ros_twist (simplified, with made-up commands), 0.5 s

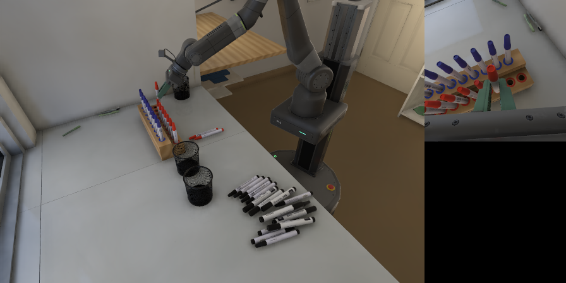R 594 -401 966, 59 -34 -73, -57 -81 -8, 12. Base. Camera 1084 435 1503, -51 -56 -65, -71 70 -4

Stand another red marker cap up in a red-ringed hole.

twist: {linear: {x: 0.024, y: -0.011, z: -0.023}, angular: {x: -0.09, y: 0.09, z: 0.13}}
gripper: {position: 0.000}
cmd_vel: {linear: {x: 0.000, y: 0.000}, angular: {z: 0.000}}
